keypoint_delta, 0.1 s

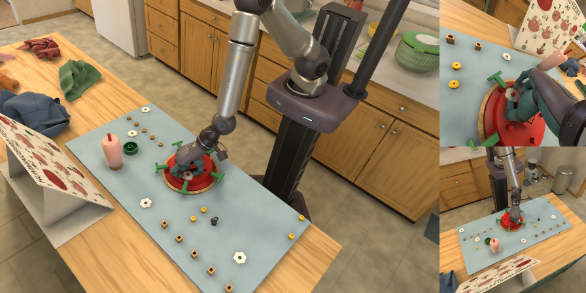R -40 793 641, 1 100 -3, -97 0 -25, 18, tips 17 23 107, 18 67 108, 6 45 63, -10 43 56, -22 42 51. Base. Camera 843, 6 71 71, 100 -9 0

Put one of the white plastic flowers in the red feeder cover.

R499501500485501497515501504t498505497i502490496m500500500r500500500l501499501
